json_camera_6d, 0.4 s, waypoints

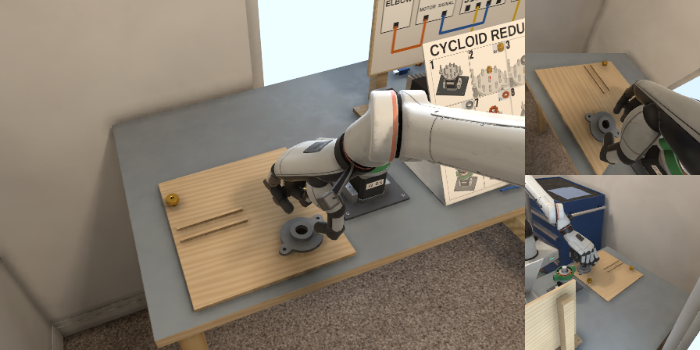R 73 81 783, 7 73 68, -71 -44 55, 31, tips 22 30 157, 23 102 159, 9 62 105, -14 57 94, -31 55 84. Camera 635, -7 -74 -67
{"arm": {"position": [0.073, 0.081, 0.783], "rotation": [-0.701, 0.521, -0.487, -0.710, -0.438, 0.552], "gripper": 0.031, "thumb": [0.022, 0.030, 0.157], "index": [0.023, 0.102, 0.159], "middle": [0.009, 0.062, 0.105], "ring": [-0.014, 0.057, 0.094], "little": [-0.031, 0.055, 0.084]}}

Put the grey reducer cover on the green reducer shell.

{"arm": {"position": [0.073, 0.089, 0.791], "rotation": [-0.701, 0.519, -0.489, -0.710, -0.442, 0.549], "gripper": 0.031, "thumb": [0.022, 0.030, 0.157], "index": [0.023, 0.103, 0.159], "middle": [0.009, 0.062, 0.105], "ring": [-0.014, 0.057, 0.093], "little": [-0.030, 0.056, 0.084]}}
